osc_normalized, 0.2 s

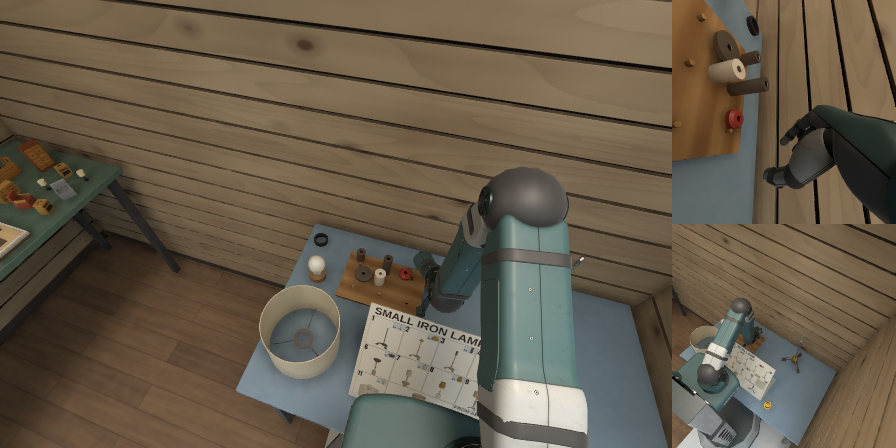R 574 83 872, 49 -34 -80, 70 71 13, 26, tips 15 18 125, 15 75 125, 6 43 75. Base. Camera 13 197 1693, 60 20 -78, 32 -95 0

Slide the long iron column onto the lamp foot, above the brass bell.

[0.055, 0.290, 0.032, -0.140, -0.072, 0.248, 0.45, 0.000, 0.000, 0.000, 0.000, 0.000, 0.000, 0.000, 0.000, 0.000, 0.000, 0.000, 0.000]
